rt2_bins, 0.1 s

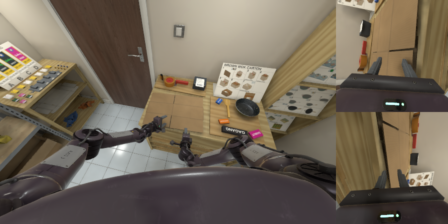R 460 -176 837, 87 -24 -43, 41 -12 90, 31. L 567 -30 850, 60 -61 -51, -55 14 -82, 57. Base. Head -6 56. Camera 122 -7 1628, 56 -6 -83, -10 -99 0

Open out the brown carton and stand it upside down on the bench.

0 128 128 128 128 128 128 184 128 128 128 128 128 128 116 128 128 128 128 128
